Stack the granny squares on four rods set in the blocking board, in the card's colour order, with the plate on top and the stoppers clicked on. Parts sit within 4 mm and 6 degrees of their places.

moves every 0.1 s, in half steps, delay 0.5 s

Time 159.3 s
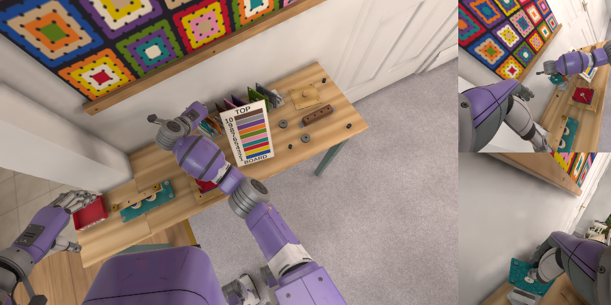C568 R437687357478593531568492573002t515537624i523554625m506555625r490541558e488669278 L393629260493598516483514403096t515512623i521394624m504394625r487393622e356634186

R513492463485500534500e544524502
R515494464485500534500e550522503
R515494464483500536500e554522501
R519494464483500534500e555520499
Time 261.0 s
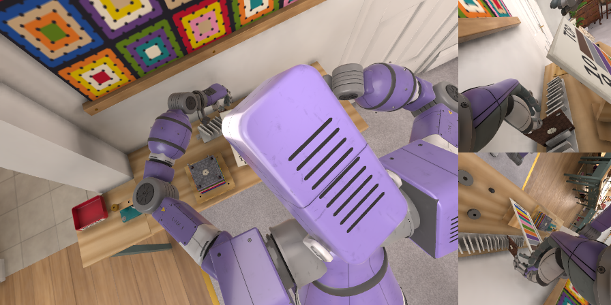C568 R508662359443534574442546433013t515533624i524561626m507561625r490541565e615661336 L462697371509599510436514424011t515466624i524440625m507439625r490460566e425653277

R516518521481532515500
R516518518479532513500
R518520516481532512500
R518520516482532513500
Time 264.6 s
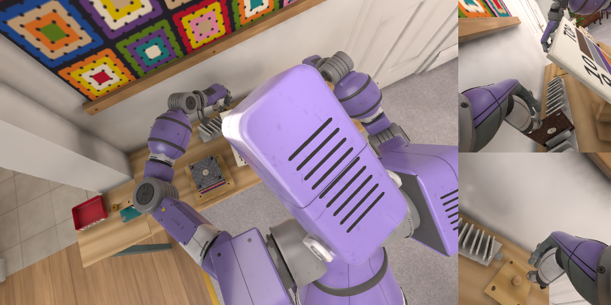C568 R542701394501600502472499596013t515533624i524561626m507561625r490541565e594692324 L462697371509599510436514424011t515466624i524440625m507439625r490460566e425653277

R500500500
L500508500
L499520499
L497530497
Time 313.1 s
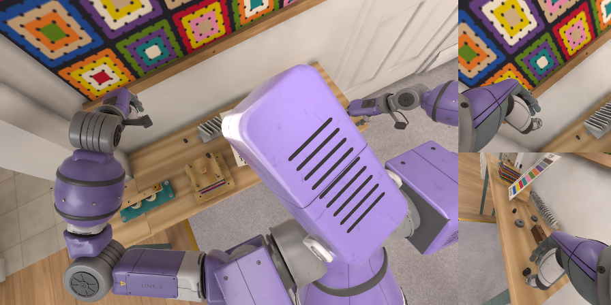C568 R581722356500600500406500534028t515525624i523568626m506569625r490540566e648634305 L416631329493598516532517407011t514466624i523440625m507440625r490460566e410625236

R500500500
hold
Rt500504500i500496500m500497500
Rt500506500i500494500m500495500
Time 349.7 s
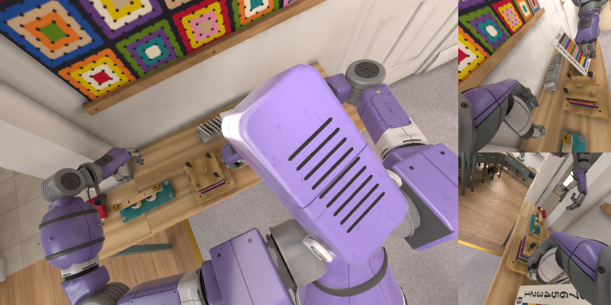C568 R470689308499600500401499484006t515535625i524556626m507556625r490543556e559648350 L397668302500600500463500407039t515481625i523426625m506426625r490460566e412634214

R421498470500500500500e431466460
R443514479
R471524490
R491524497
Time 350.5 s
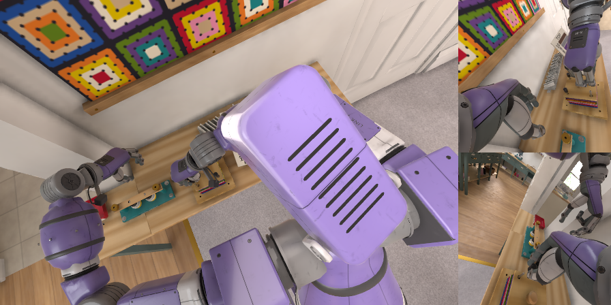C568 R438685295501600500401501485006t515535625i524556626m507556625r490543556e527640336 L397667302500600500463500407039t515481625i523426625m506426625r490460566e412634214

Rt500512496
hold
hold
R502516504496500502500
R503530506492500503500
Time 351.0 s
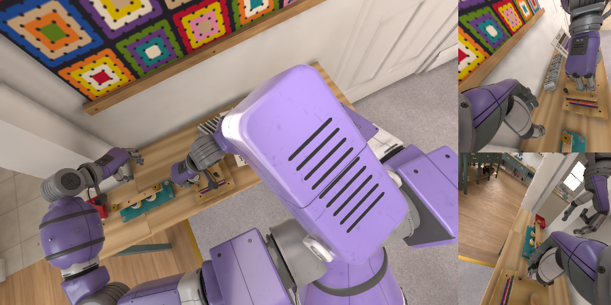C568 R437687295500600500401500485006t515535625i524556626m507556625r490543556e527641336 L397667302500600500463500407039t515481625i523426625m506426625r490460566e412634214

R503532506
R500526503496500502500
R499520501
R500516500
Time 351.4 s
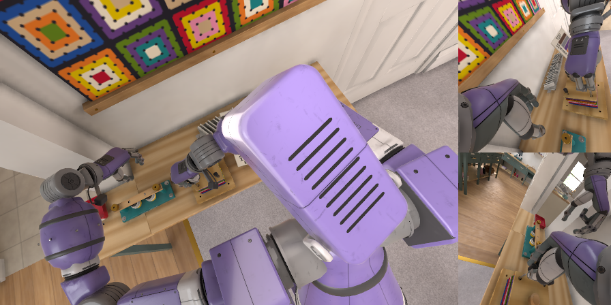C568 R438689296499600498401499485006t515535625i524556626m507556625r490543556e528642336 L397667302500600500463500407039t515481625i523426625m506426625r490460566e412634214

R500514500
R500514500
hold
R501504499
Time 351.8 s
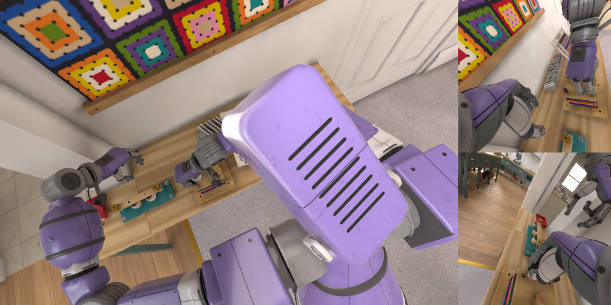C568 R438694296498600495401498485006t515535625i524556626m507556625r490543556e529647336 L397667302500600500463500407039t515481625i523426625m506426625r490460566e412634214

hold
hold
hold
Rt500505499i499496499m500498500
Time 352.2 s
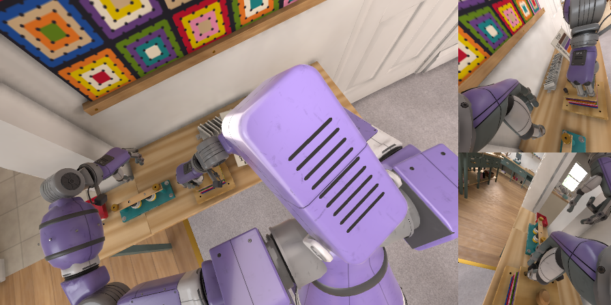C568 R438696296498600495401498485006t515535625i524556626m507556625r490543556e529649336 L397667302500600500463500407039t515481625i523426625m506426625r490460566e412634214

Rt500501500i500499500m500499500
Rt500499500i500501500m500501500
Rt500499500i500502500m500502500
Rt500498499i500502499m500503499
Rt500498500i500503500m500503500
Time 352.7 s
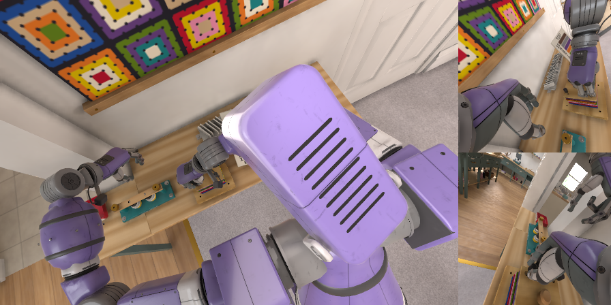C568 R438696296498600495401498485006t515535625i524556626m507556625r490543556e530649336 L397667302500600500463500407039t515481625i523426625m506426625r490460566e412634214

Rt500494500i499507500m500506500r500498504
Rt501496500i499506500r500499505
Rt501498500r500499505
Rr500499505
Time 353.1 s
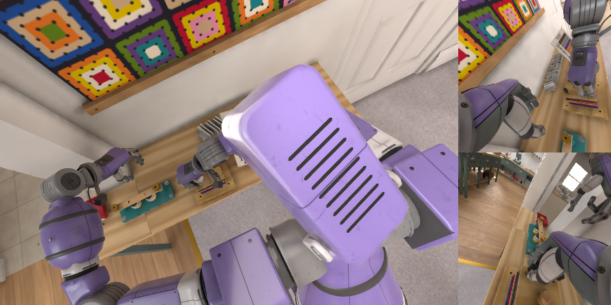C568 R438696296498600495401498485010t514533625i525559626m507558626r490543556e530649336 L397667302500600500463500407039t515481625i523426625m506426625r490460566e412634214

Rr500499505
Ri500499500r500499504
R499492499
R499482499503500500500
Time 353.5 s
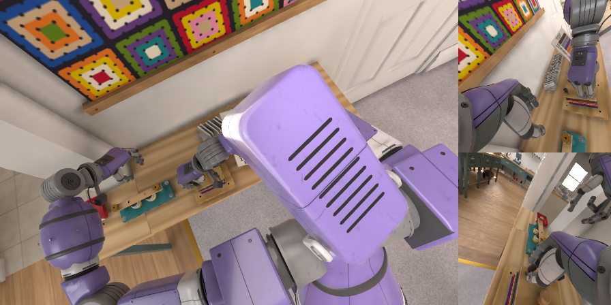C568 R438696296498600495401498485021t515528625i524565626m507564625r490542560e530649336 L397667302500600500463500407039t515481625i523426625m506426625r490460566e412634214

R499476499504500498500
R497476497507500498500
R497484497507500498500
R499494499504500498500
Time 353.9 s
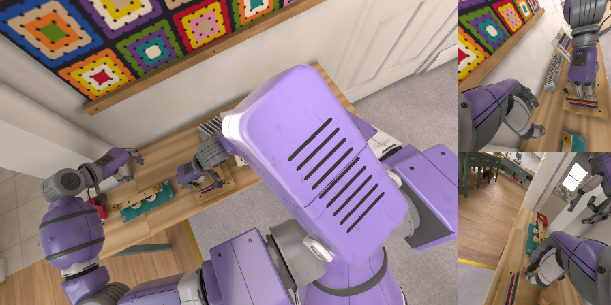C568 R438696296498600495401498485021t515529625i524565626m507564625r490540566e529649336 L397667302500600500463500407039t515481625i523426625m506426625r490460566e412634214

hold
hold
R500500500
hold
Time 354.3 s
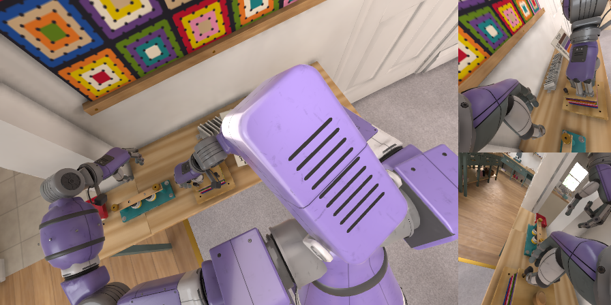C568 R437692296499600499401499485021t515529625i524564626m507564625r490540566e528645336 L397667302500600500463500407039t515481625i523426625m506426625r490460566e412634214

hold
Rt500506500i500494500m500495500
hold
Rt500506500i500493500m500495500
Rt500506500i500493500m500494500
Rt500505500i500493500m500495500
Rt500506499i500494499m500494499
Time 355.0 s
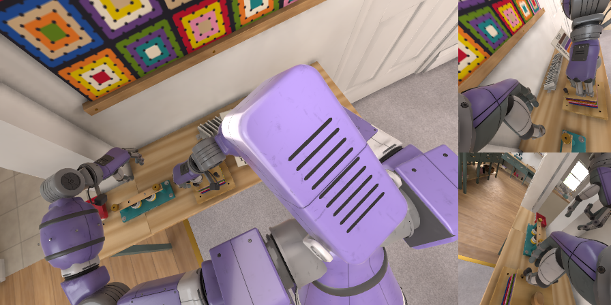C568 R437691296500600500401500485020t515529625i524564626m507564625r490540566e527645335 L397667302500600500463500407039t515481625i523426625m506426625r490460566e412634214

R500502500i500497499m500497500
R499504499t500505498i499496498m499497499r500500499e500496500
R499506499t501509497i499494498m499496498r500500497e499496499
R497506500t501513495i498492497m499494497
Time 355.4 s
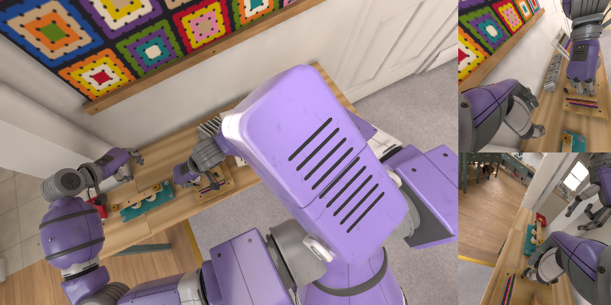C568 R437691296500600500401500485005t515537625i524555626m507557626r490540566e527645335 L397667302500600500463500407039t515481625i523426625m506426625r490460566e412634214

R500508500t501504499i499497499m500499499r500500497
R501506501t500501500i499498500m500501500r500500497
R503508503
R503510503t501504498i499496498m500498499r500501498
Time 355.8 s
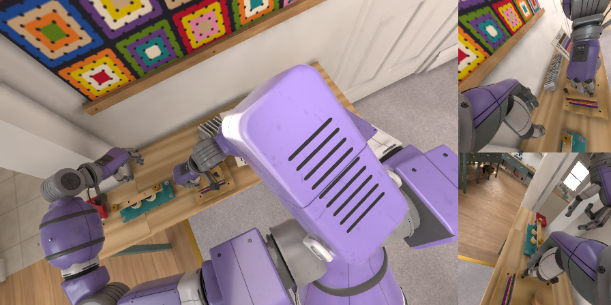C568 R437692295500600500401500485000t515542624i524551625m506552625r490540565e527644335 L397667302500600500463500407039t515481625i523426625m506426625r490460566e412634214

R503512503i499496498m500498499
R503516503
R504518504t501504499
R506520503
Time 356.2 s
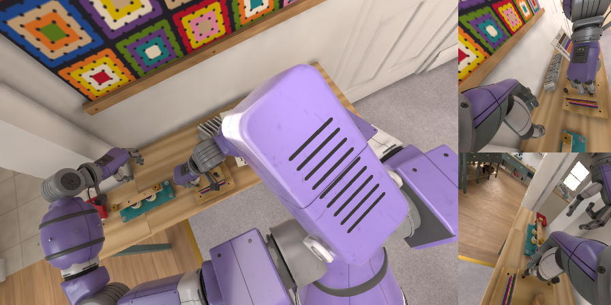C568 R437693296500600500401500485000t515543623i524551626m506552624r490540561e527645335 L397667302500600500463500407039t515481625i523426625m506426625r490460566e412633214

R504524504
R504528504
R506530505
R507532504
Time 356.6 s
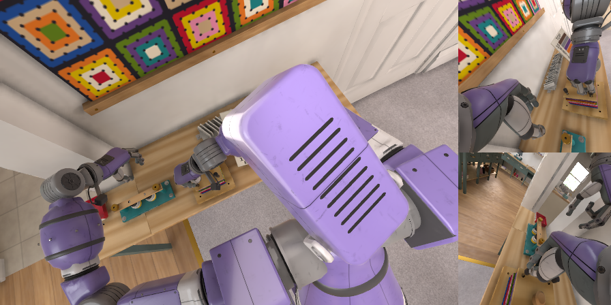C568 R437693296499600500401499485000t515543623i524550625m506552624r490541560e528645336 L397667302500600500463500407039t515481625i523426625m506426625r490460566e412633214

R507534504
R504534504
hold
hold
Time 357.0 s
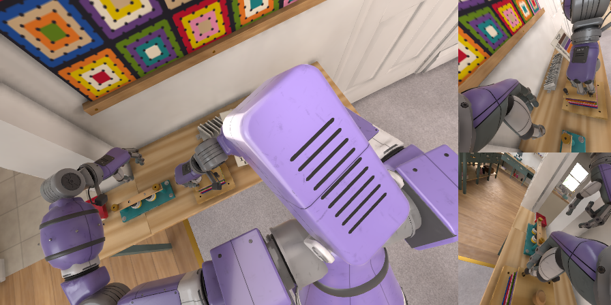C568 R438693296498600500401498485000t515544623i524551626m506552624r490541560e529646336 L397667302500600500463500407039t515481625i523426625m506426625r490460566e412633214

hold
hold
hold
hold
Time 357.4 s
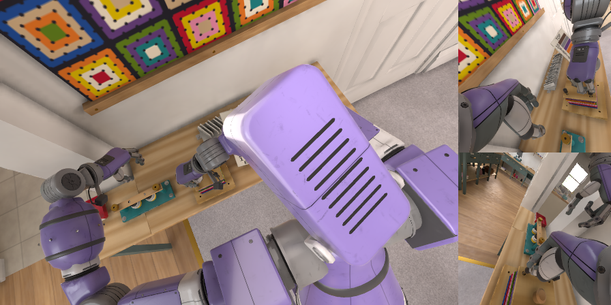C568 R438693296498600500401498485000t515545622i525552626m506552623r490541560e529646336 L397667302500600500463500407039t515481625i523426625m506426625r490460566e412633214

R504536504
R506538505
R506540505
R506542505
hold
R504542504
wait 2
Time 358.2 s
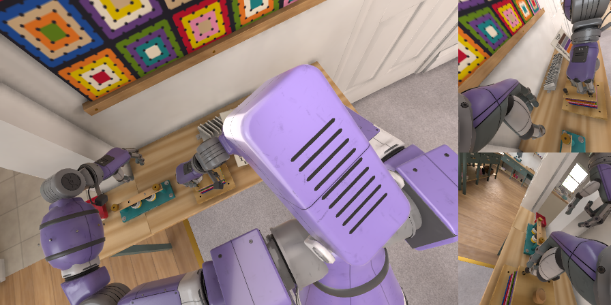C568 R439694296498600500401498485000t515545622i525552626m506552623r490541560e529646336 L397667302500600500463500407039t515481625i523426625m506426625r490460566e412633214

hold
R501536501
R500528500
R497522500
R496516499
R496510499
R496504499
R496498499
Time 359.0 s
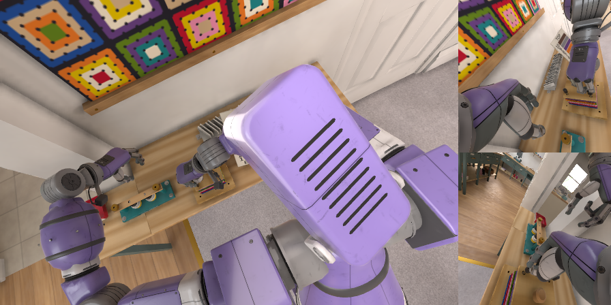C568 R438693296498600500401498485000t515545622i525552626m506552623r490541560e529646336 L397667302500600500463500407039t515481625i523426625m506426625r490460566e412634214

R496492499t501503499
R497486497t501505498i498495498m500498499
R499480499t501506498i498495498r500500499
R500476500t501507498i498494498m500497499r500501498
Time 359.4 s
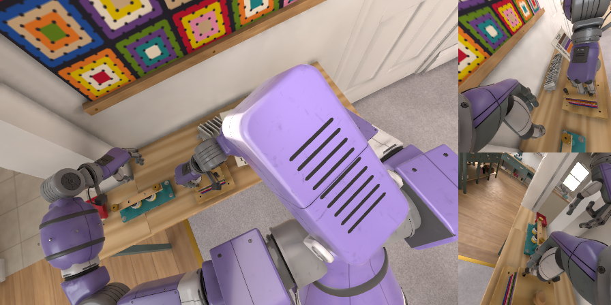C568 R438693296499600500401499485000t515545623i524552626m506551624r490541560e528646335 L397667302500600500463500407039t515481625i523426625m506426625r490460566e412634214

R500478500t501508498
R500486500t501509496i498493497m500496498r500501498e499486501
Rt501510496
Ri498493497m500495498r500501498
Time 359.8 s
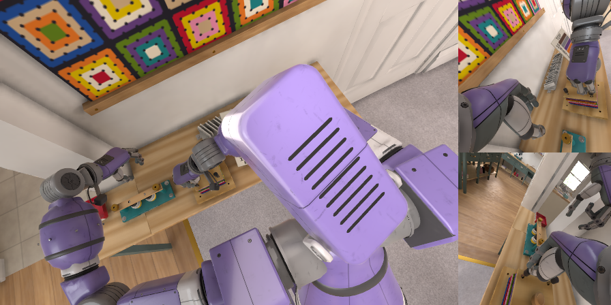C568 R437691295500600500401500485000t515544623i524551625m506552624r490541560e527644335 L397667302500600500463500407039t515481625i523426625m506426625r490460566e412633214

Rt501502500i499496499m500499500r500501498
R500502500t501500500i500498499m500500501r500500499
Rt500499500i500498499m500501500r500499502
Rt500501499r500498503
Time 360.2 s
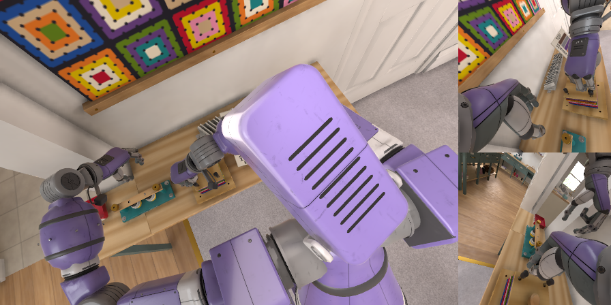C568 R437687295500600500401500485000t515545623i524551625m506551624r490543558e527641335 L397667302500600500463500407039t515481625i523426625m506426625r490460566e412634214

Rr500499503
R506492500t500498500i500501500m500502500r500499502
R511474500t499488502i502511502m500511502r500499504
R531456499t499476501i501521501m500521501r500499506e519470518
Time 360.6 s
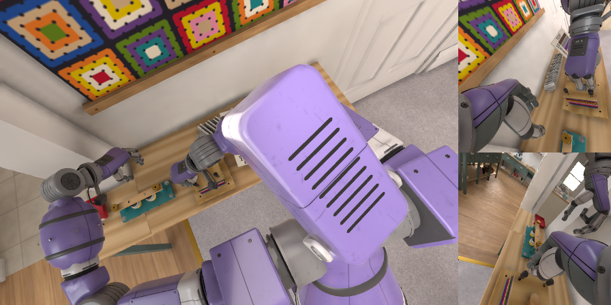C568 R437687295500600500401500485000t515543623i524551625m506552625r490543556e527642335 L397667302500600500463500407039t515481625i523426625m506426625r490460566e412634214

R557446498t500476501i501523500m500522500r500499506e539444531
R578442499i499516499e554440536
R588444497i498508499e562450536
R592444496
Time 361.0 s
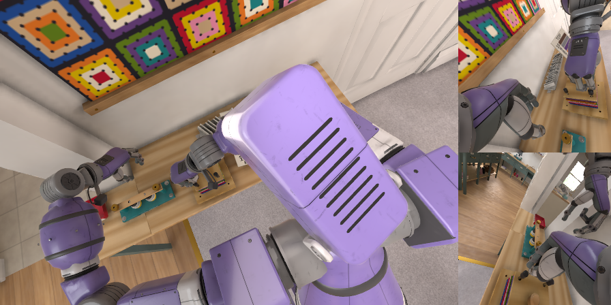C568 R438685295500600500401500485000t515540623i525554626m506556625r490541560e528640336 L397667302500600500463500407039t515481625i523426625m506426625r490460566e412634214

R588448497
R575454499
R559466498
R534480499
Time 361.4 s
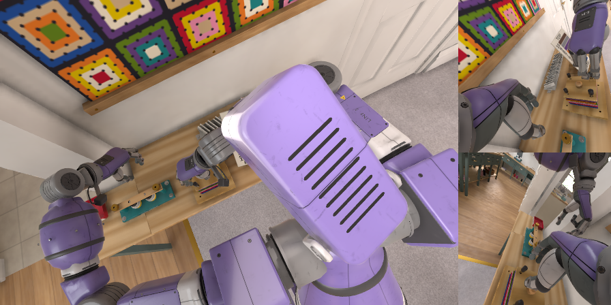C568 R450674295499600500401499485044t515518624i525576626m506577625r490540566e538629343 L397667302500600500463500407039t515481625i523426625m506426625r490460566e412633214

hold
R503498500
hold
hold
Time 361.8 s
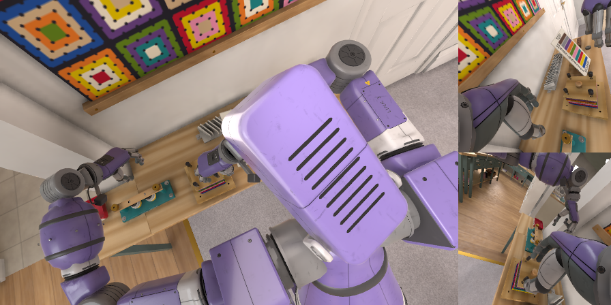C568 R467664295499600500401499485047t515516624i524577626m506577625r490540566e549624348 L397667302500600500463500407039t515481625i523426625m506426625r490460566e412634214

hold
hold
hold
hold
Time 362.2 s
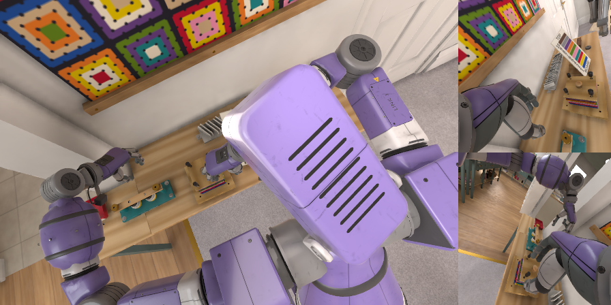C568 R470662294500600500401500485047t515516624i524577625m506577625r490540566e551624348 L397667302500600500463500407039t515481625i523426625m506426625r490460566e412634214

hold
hold
hold
hold
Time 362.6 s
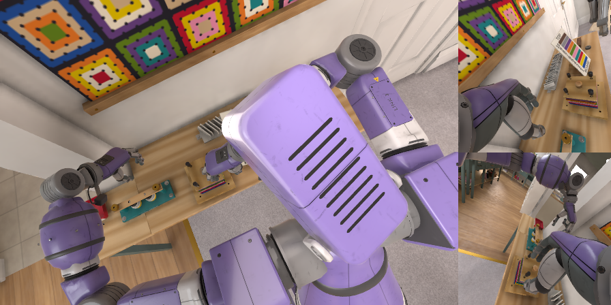C568 R470662294500600500401500485047t515516624i524577626m506577625r490540566e551624348 L397667302500600500463500407039t515481625i523426625m506426625r490460566e412634214

hold
hold
hold
hold
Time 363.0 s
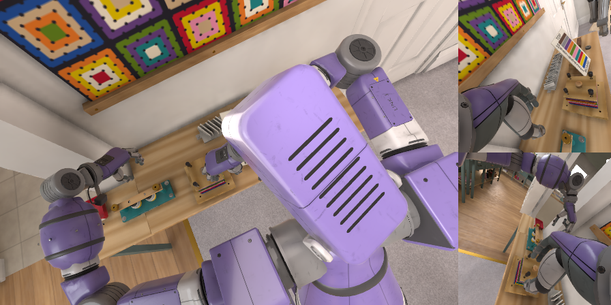C568 R470662294500600500401500485047t515516624i524577626m506577625r490540566e551624348 L397667302500600500463500407039t515481625i523426625m506426625r490460566e412634214

done
